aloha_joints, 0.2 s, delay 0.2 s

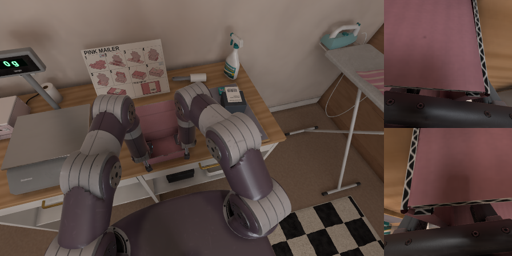R joints -15 52 38 88 20 -36 -8, 529 -110 848, 60 -4 -80, -3 100 -7, 62. L joints -19 66 12 106 24 -41 -5, 516 103 845, 59 8 -81, -3 100 8, 68. Torso joints 812. Base. Camera 37 -18 1678, 52 -15 -84, -27 -96 1
[-0.325, 1.146, 0.203, 1.856, 0.420, -0.707, -0.084, 0.73, -0.266, 0.901, 0.666, 1.533, 0.341, -0.621, -0.131, 0.66, 0.812, 0.000, 0.000, 0.000]

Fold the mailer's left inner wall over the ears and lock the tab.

[-0.296, 1.066, 0.222, 1.918, 0.314, -0.708, 0.007, 0.73, -0.237, 0.820, 0.679, 1.585, 0.239, -0.578, -0.053, 0.66, 0.811, 0.000, 0.000, 0.000]
